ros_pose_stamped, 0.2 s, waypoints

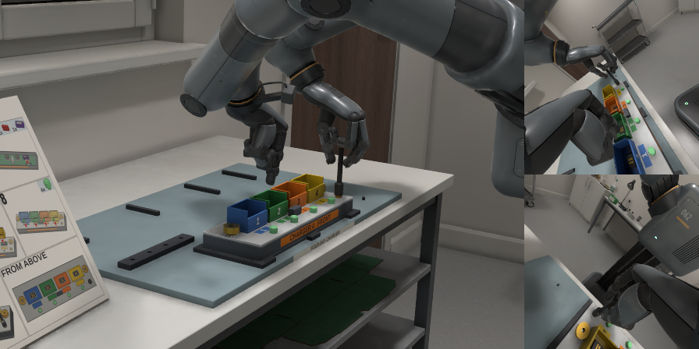R 439 -85 118, -1 1 -100, -99 -14 1, 16, tips 17 31 124, 25 63 125, 6 63 125, -13 40 67. L 477 119 121, 0 0 -100, -9 100 0, 0, tips 24 -44 81, 23 -47 124, 6 -44 75, -13 -40 67. Base. Camera -139 1297 476, 45 -85 -26, -88 -48 4
right_pose: {position: {x: 0.4391, y: -0.0852, z: 0.1179}, orientation: {x: -0.755, y: 0.656, z: 0.008, w: 0.001}}
right_gripper: {position: 0.0157}
right_thumb: {thumb_x: 0.0166, thumb_y: 0.0308, thumb_z: 0.1240}
right_index: {index_x: 0.0249, index_y: 0.0626, index_z: 0.1252}
right_middle: {middle_x: 0.0056, middle_y: 0.0633, middle_z: 0.1245}
right_ring: {ring_x: -0.0131, ring_y: 0.0405, ring_z: 0.0667}
left_pose: {position: {x: 0.4769, y: 0.1185, z: 0.1211}, orientation: {x: 0.043, y: -0.999, z: 0.002, w: 0.001}}
left_gripper: {position: 0.0000}
left_thumb: {thumb_x: 0.0239, thumb_y: -0.0440, thumb_z: 0.0806}
left_index: {index_x: 0.0235, index_y: -0.0471, index_z: 0.1238}
left_middle: {middle_x: 0.0056, middle_y: -0.0441, middle_z: 0.0751}
left_ring: {ring_x: -0.0131, ring_y: -0.0399, ring_z: 0.0672}
base: {forward: 0.0000, left: 0.0000, turn_left: 0.000}

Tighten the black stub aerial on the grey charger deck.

right_pose: {position: {x: 0.4407, y: -0.0838, z: 0.1188}, orientation: {x: -0.891, y: 0.454, z: -0.001, w: -0.001}}
right_thumb: {thumb_x: 0.0166, thumb_y: 0.0306, thumb_z: 0.1240}
right_index: {index_x: 0.0254, index_y: 0.0627, index_z: 0.1252}
right_middle: {middle_x: 0.0056, middle_y: 0.0633, middle_z: 0.1246}
right_ring: {ring_x: -0.0131, ring_y: 0.0405, ring_z: 0.0673}
left_pose: {position: {x: 0.4767, y: 0.1184, z: 0.1214}, orientation: {x: 0.043, y: -0.999, z: 0.002, w: 0.001}}
left_thumb: {thumb_x: 0.0240, thumb_y: -0.0443, thumb_z: 0.0800}
left_index: {index_x: 0.0237, index_y: -0.0471, index_z: 0.1240}
left_middle: {middle_x: 0.0056, middle_y: -0.0441, middle_z: 0.0750}
left_ring: {ring_x: -0.0133, ring_y: -0.0396, ring_z: 0.0676}
base: {forward: 0.0001, left: 0.0000, turn_left: -0.001}
